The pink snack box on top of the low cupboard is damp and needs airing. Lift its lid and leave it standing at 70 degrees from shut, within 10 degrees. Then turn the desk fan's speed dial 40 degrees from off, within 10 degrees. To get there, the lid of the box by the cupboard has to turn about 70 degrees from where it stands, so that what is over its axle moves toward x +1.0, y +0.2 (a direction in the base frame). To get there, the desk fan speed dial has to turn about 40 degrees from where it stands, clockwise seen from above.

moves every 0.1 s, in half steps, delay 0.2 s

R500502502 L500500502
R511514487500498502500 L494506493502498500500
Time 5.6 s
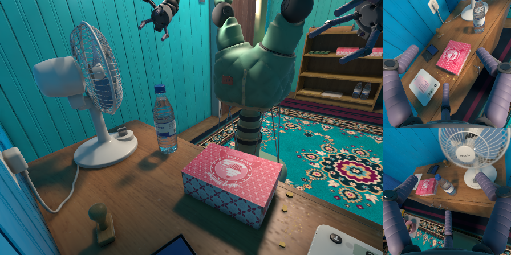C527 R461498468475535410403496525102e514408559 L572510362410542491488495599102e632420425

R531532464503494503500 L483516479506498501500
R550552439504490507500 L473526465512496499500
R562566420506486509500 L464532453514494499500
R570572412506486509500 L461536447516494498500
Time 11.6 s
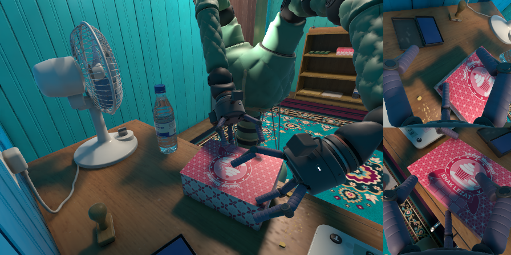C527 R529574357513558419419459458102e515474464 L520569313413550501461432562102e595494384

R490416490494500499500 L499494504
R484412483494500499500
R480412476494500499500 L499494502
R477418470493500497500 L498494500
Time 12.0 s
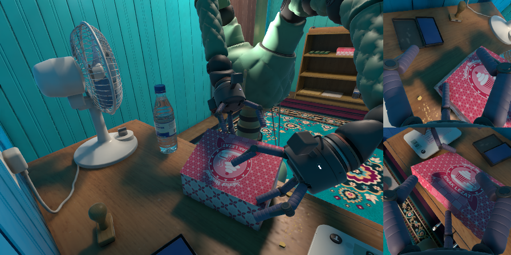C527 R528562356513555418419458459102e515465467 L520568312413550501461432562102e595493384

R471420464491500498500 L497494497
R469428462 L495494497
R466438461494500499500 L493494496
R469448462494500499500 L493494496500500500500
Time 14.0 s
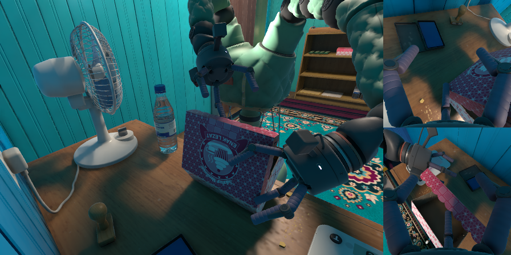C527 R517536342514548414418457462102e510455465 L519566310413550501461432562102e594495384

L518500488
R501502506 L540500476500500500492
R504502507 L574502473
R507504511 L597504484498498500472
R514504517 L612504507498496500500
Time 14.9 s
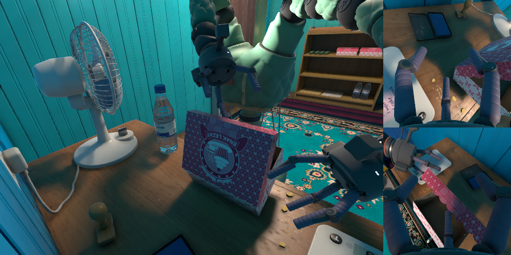C527 R518536344514549414418457462102e511454467 L538567307413550499460432562070e604494383

R539526546e512488509 L584518587498494500477
R541530546502500500500e517498510 L575518594
R539534546 L566520598500496500483
R539534544504500501500 L556522600500496500500
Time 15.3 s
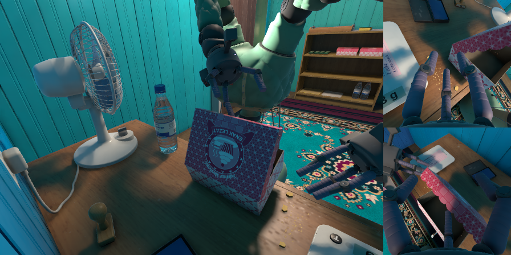C527 R524539350514549414419456462102e513453469 L554570318413549495458432560035e616481385

R534534541 L548524602500496500500
R528532533 L538526602500496500500
R520528526502500500500 L528526602500496500500
R514522517 L518528603500496500500
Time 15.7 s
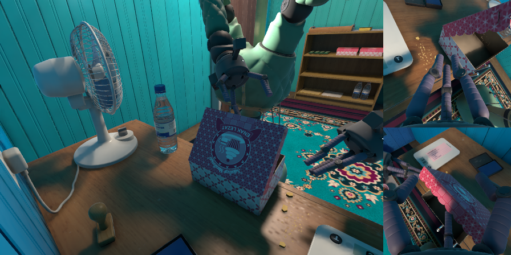C527 R530545357514551415419457461102e516453471 L564573334413549492457432559018e625473389

R509514510 L509528603500496500500
R506508507 L499530601500496500500
L488530597498496500500
L476532592498496500500
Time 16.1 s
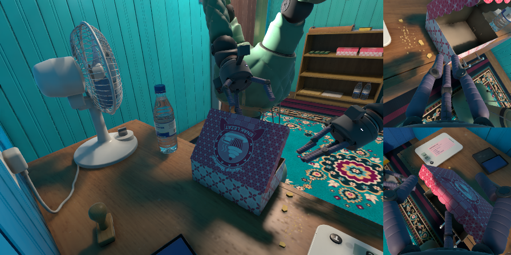C527 R533548360514552416418457461102e517454471 L568577350413549490455432558018e629469392

L466532586498494500500
L454532578
L446530570500494500500
L438530560
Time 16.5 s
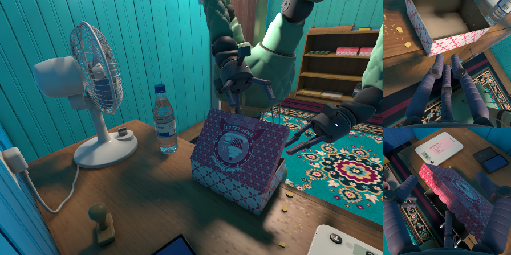C527 R533549360514552416419457461102e517454471 L565582365413548487454433558018e630470394

L431528547500496500500
L424526536
L421522522
L428516506
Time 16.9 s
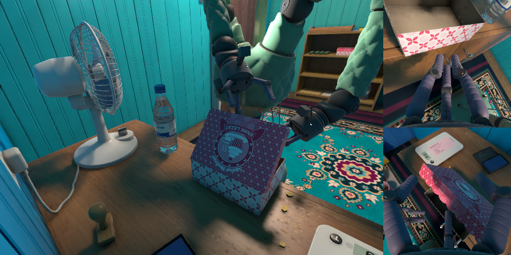C527 R533549360514552416419457461102e517454471 L555587375414548485452433556018e625474395

L437510492
L450506481
R499500502 L461502472
R496500499 L469502470
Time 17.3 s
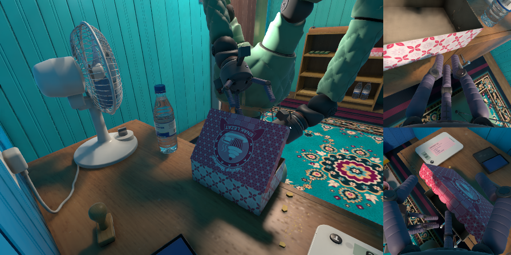C527 R533549360514552416419457461102e517454471 L543590377414548484452433556018e616477393

R492500494 L472500469
R490502490 L473500471
R489502488 L478498476
R488502491 L497484486
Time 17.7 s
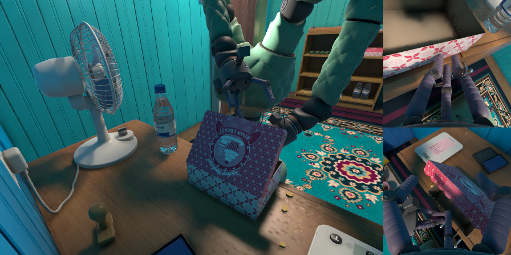C527 R533549360514552416418457461102e517455471 L537591372414548484452433556018e611478392

R487500489 L516468498
R488498491 L531450499
R490500490 L536440494
R490500490 L535434482
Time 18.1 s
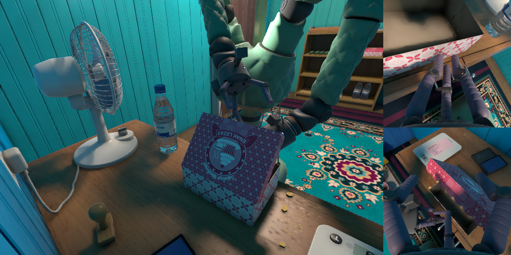C527 R531549357514552416418458461102e516456470 L535589369414548484452433556018e610477392

R489500488 L531434472
R487500489 L519442469
R490500490 L509454467
L503470477
